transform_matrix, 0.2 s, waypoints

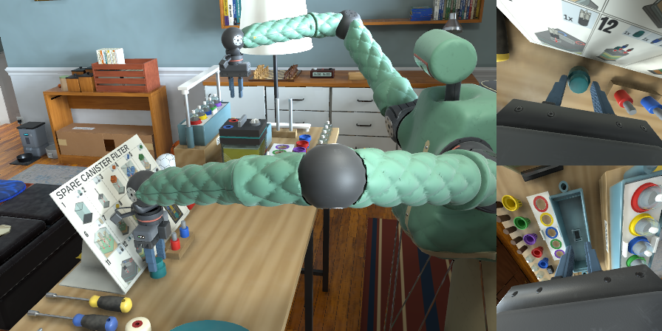R 647 -536 276, 0 0 -100, 95 -31 0, 22. L 902 202 40, 0 0 -100, -30 -95 0, 45. Base. Camera 699 1215 717, -4 -92 -39, -100 7 -5
right matrix: 0.308 0.951 0.002 0.647 0.951 -0.308 0.004 -0.536 0.004 0.001 -1.000 0.276; gripper: 0.022
left matrix: 0.954 -0.300 -0.003 0.902 -0.300 -0.954 -0.001 0.202 -0.002 0.002 -1.000 0.040; gripper: 0.045
base: 0.000 0.000 0.000

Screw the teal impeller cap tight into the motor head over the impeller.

right matrix: 0.308 0.951 0.002 0.646 0.951 -0.308 0.003 -0.536 0.004 0.001 -1.000 0.276
left gripper: 0.026
